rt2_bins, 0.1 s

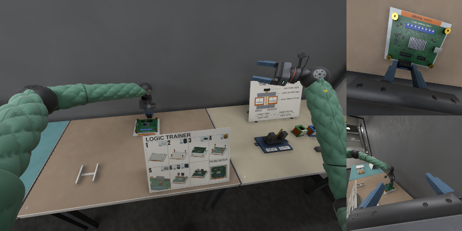R 793 -370 476, 46 89 -7, 87 -43 23, 110. L 901 207 84, 0 0 -100, -12 99 0, 37. Base. Camera 150 1 766, 74 3 -68, 4 -100 0

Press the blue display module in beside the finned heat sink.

0 128 128 128 128 128 128 0 128 128 128 128 128 128 191 128 128 128
